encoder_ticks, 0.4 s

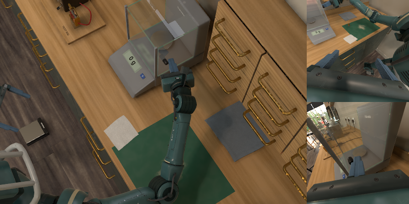R joints 58 53 -24 74 -94 53 -26, 670 -398 1097, 86 40 -32, 43 -90 0, 0. L joints 67 33 -26 124 -76 89 -9, 342 48 1147, 5 -81 -59, -99 2 -12, 110. Torso joints 338. Camera -175 -531 2667, 39 9 -91, 23 -97 0
2709,2648,1771,2889,979,2650,1748,0,2815,2428,1757,3458,1184,3058,1951,110,338

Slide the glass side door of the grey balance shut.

2699,2655,1773,2909,978,2646,1762,4,2815,2428,1758,3459,1184,3058,1951,110,338
